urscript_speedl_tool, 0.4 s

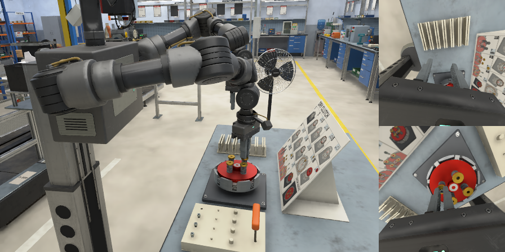R 184 443 870, 0 100 0, -65 0 -76, 9. L 203 353 1128, 0 100 0, 83 0 -56, 46. Base. Camera 575, -1 36 93, 100 2 0

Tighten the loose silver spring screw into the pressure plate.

speedl(in_tool([-0.001, 0.001, 0.000, 0.01, -0.01, 2.23]), a=5) # right
rq_move(255) # right
speedl(in_tool([0.000, 0.000, 0.000, 0.00, 0.00, 0.00]), a=5) # left
rq_move(149) # left
set_base([0.000, 0.000, 0.000])
